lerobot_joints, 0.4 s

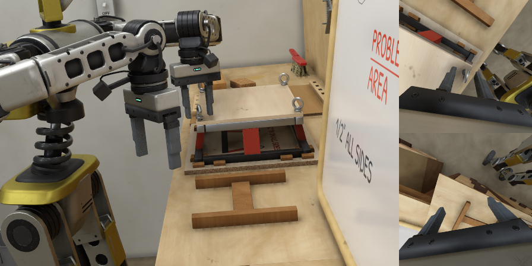R joints 96 72 -84 120 97 -99 -1, 360 -301 163, 0 0 -100, -77 64 0, 99. L joints 86 32 -78 120 92 -100 -154, 343 82 139, 0 0 -100, -88 -48 0, 43. Torso joints 477. Base. Camera 694 -1250 492, -25 93 -28, 97 23 -10
{"right_j1.pos": 95.7, "right_j2.pos": 72.5, "right_j3.pos": -83.8, "right_j4.pos": 120.4, "right_j5.pos": 97.4, "right_j6.pos": -99.4, "right_j7.pos": -1.3, "right_grip.pos": 90, "left_j1.pos": 85.9, "left_j2.pos": 32.2, "left_j3.pos": -78.0, "left_j4.pos": 120.1, "left_j5.pos": 91.9, "left_j6.pos": -100.2, "left_j7.pos": -153.8, "left_grip.pos": 39, "t1.pos": 477.1, "forward.pos": 0.0, "left.pos": 0.0, "turn_left.pos": 0.0}

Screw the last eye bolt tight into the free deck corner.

{"right_j1.pos": 95.4, "right_j2.pos": 72.5, "right_j3.pos": -83.9, "right_j4.pos": 120.5, "right_j5.pos": 97.1, "right_j6.pos": -99.1, "right_j7.pos": -1.4, "right_grip.pos": 90, "left_j1.pos": 86.4, "left_j2.pos": 32.2, "left_j3.pos": -78.7, "left_j4.pos": 120.0, "left_j5.pos": 92.0, "left_j6.pos": -99.7, "left_j7.pos": -100.9, "left_grip.pos": 39, "t1.pos": 478.9, "forward.pos": 0.0, "left.pos": 0.0, "turn_left.pos": 0.0}
